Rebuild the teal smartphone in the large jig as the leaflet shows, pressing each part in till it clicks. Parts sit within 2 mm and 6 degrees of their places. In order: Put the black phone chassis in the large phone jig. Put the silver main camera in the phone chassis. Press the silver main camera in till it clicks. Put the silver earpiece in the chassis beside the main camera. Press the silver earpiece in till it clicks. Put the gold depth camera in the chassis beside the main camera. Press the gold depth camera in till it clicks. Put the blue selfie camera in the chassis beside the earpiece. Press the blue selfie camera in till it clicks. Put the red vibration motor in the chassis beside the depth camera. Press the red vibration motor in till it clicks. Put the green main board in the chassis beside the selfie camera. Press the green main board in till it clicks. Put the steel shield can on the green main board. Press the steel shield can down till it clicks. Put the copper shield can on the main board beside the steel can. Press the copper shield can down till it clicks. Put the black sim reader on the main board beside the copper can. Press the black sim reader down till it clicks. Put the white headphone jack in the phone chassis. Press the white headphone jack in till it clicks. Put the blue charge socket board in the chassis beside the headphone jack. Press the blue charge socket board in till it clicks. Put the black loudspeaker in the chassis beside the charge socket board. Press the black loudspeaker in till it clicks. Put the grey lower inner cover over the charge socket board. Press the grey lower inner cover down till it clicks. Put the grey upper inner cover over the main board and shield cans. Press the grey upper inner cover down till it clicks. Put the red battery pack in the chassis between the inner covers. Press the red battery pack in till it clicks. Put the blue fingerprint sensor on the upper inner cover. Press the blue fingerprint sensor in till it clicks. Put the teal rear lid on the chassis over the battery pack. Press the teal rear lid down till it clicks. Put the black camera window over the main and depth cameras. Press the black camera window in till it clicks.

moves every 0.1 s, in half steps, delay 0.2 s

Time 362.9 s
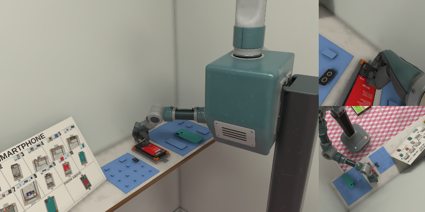C525 R469691557498600500430498571011t517529603i517567608m506543574r490540566l478539560e567637518

Rt501497505
Rt501496505
R502514498t500489507i499506500
R502496498t498484507i499511499
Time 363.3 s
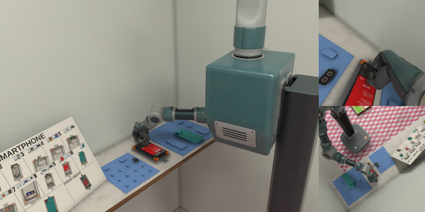C525 R469691557498600500430499571011t517529603i517567608m506543574r490540566l478539560e567637518

R506482499500496498500t497474511i498515507
R514472498500486500500t497468514i499517516
R528470501502476500500t498468512i499516516
R543470509502466502500t497481506i500516508
